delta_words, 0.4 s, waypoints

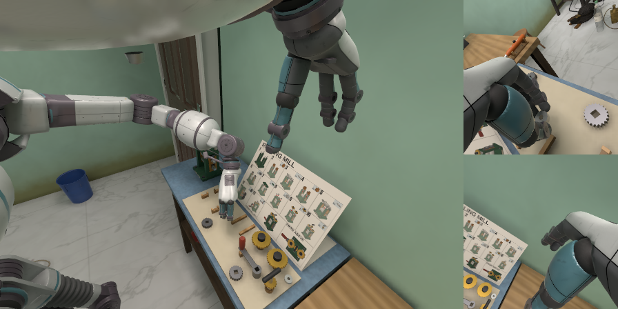R 121 155 303, 0 100 0, 83 0 55, 119, tips 21 -14 152, 30 130 154, 6 130 155. L -24 622 540, 0 100 0, -2 0 100, 17, tips 21 -37 153, 34 -74 155, 9 -75 154. Camera 721, -1 56 83, 100 1 0

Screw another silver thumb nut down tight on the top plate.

R right 0 tipaway 0t500500500 L left 25 up 30 away 72 ccw 17 close 15t501491498i499505498m500505498
